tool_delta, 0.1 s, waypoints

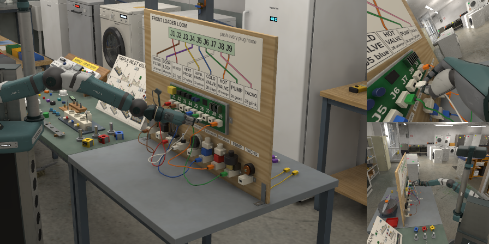R 45 741 2140, 81 33 49, 52 2 -85, 4, tips 14 33 124, 16 60 125, 7 45 63. Base. Camera 995, 0 33 94, 100 1 0

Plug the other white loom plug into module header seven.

R500501500501499508496t502516495i501486495m500500500
